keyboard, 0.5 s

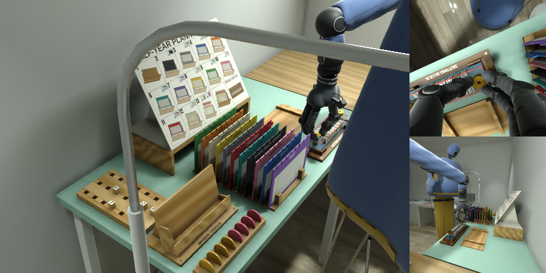R 367 782 1193, -1 100 0, -90 -1 -43, 15, tips 0 -19 175, 15 18 177, -15 18 177. Base. Camera 856, 0 56 83, 100 0 0

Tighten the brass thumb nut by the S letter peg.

> s2 k1 e51 x15
